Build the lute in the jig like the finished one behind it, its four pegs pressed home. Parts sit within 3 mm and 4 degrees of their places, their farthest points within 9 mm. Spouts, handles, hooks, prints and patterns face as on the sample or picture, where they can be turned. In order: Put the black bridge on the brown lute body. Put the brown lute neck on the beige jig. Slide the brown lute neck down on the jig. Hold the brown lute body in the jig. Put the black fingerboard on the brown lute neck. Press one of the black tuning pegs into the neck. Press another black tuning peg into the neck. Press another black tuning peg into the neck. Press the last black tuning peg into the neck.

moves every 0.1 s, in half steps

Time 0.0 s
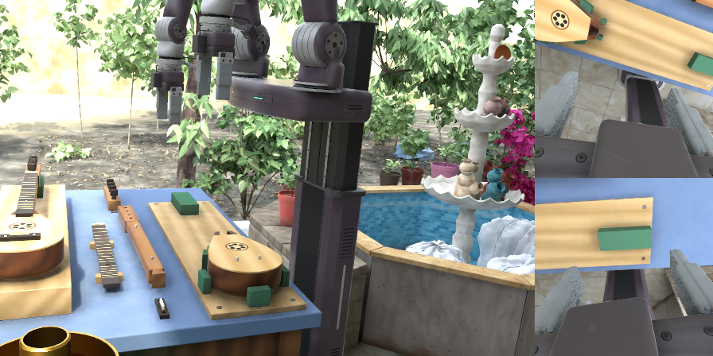C513 R438548604500600501453500588094e458428627 L473524535500600500453500588094e511416564

R501498501 L501498501
B500505496
B502518487
B503533477
B504542471
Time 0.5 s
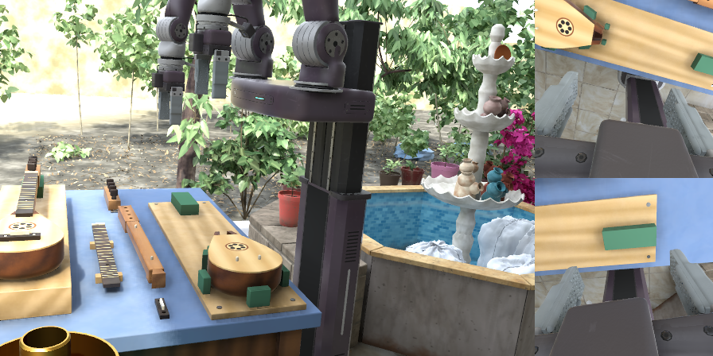C513 R440548600501600500457500590094e461428623 L472524531500600499457501590094e512416558

B504541471
B503531478
B501516489
hold
hold
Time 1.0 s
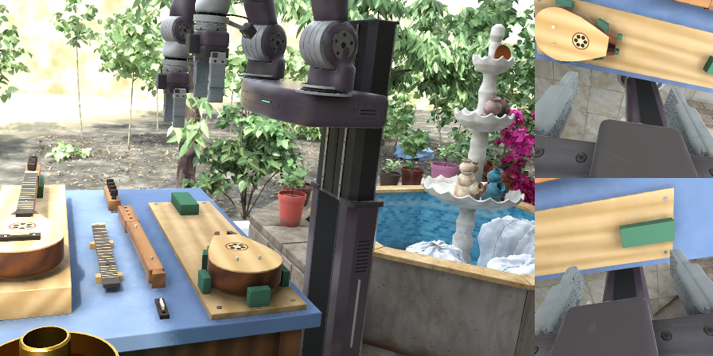C513 R444548592500600501462499593094e466428615 L472524521500600500462500592094e513416547

hold
hold
hold
hold
hold
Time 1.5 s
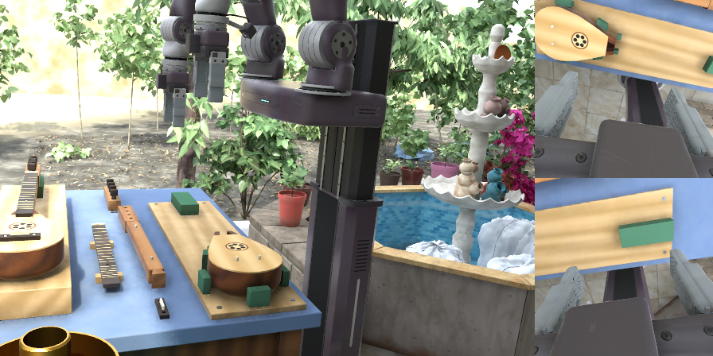C513 R443548592500600501462499593094e466428615 L472524521500600500462500592094e513416547

hold
hold
R500506494500494500500 L501506496
R499514480500484500500 L499520483
R496524466500474500500 L497538465
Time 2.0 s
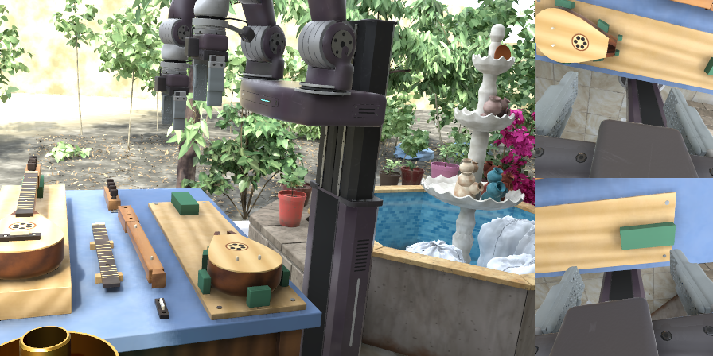C513 R443551590500600501455500589094e465430613 L471527520500600500462500592094e511417545

R492532455499466501460 L494552451500502500486
R492538452499462501460 L492566441
R492538452500462500460 L491574435
R494538454500462500486 L493576434499502501500
R494538454499462501500 L491576432
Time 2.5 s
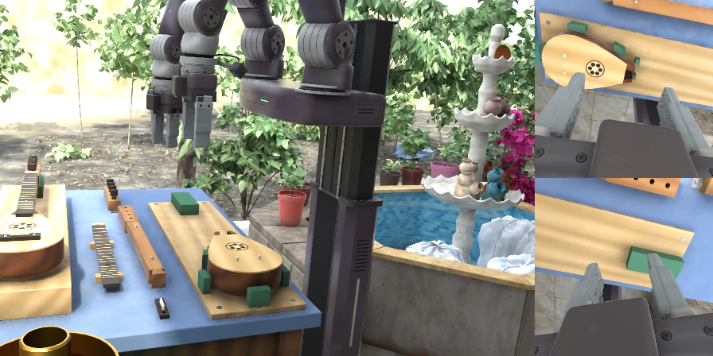C513 R440561577500600501427499568050e461440602 L469546503500600501463499593080e498428529

R492536452497462500500 L491576432497502500500
R492536452497460500500 L491576432
R492536452499462501500 L491576432496502502500
R492536452499462501500 L491574432
R492536455499462501500 L490574434
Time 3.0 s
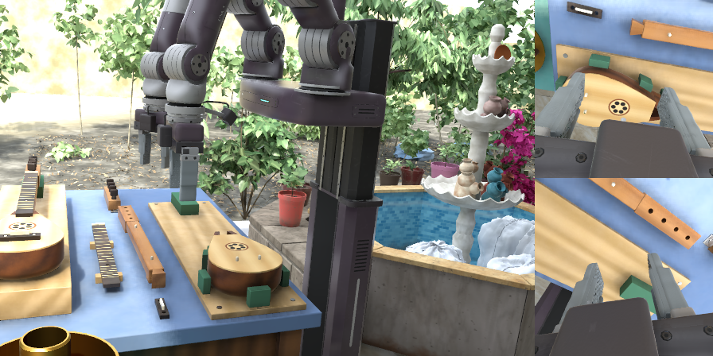C513 R438571565500600501409499541050e459452592 L466565486500600500465500594080e490447512

R492538455497462500500 L490576434499502501500
R492538452497462500500 L490576431
R492536452499462501500 L490574434497502500500
R491536454499460501500 L492572441
R492538455497462500500 L494564451
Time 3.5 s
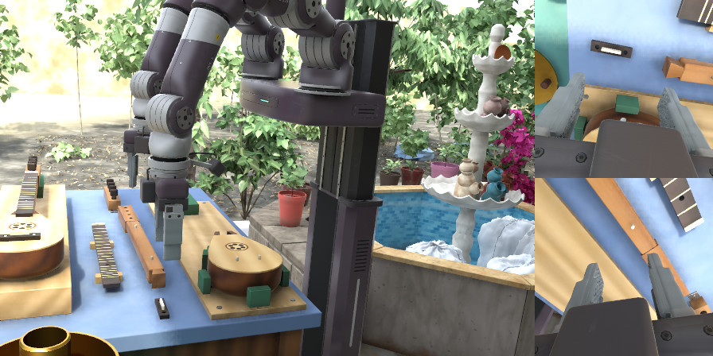C513 R435583551500600500400500502050e458466584 L463588467501600500466500594080e487470499

R494540459497462500500 L496566466496502502500
R494542465499464501500 L496564480
R496550475499464501500 L500550492499502501500
R498554485499464501500 L501532499
R500544494497472500500 L501514501
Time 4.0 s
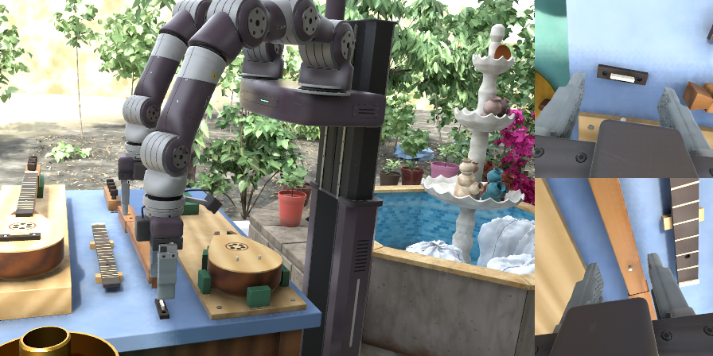C513 R433596543500600500405500469050e457482580 L463602462500600500467500594080e487486496

R500530500497480500500 L500502503
R500514503
hold
R501496501500500500500
hold
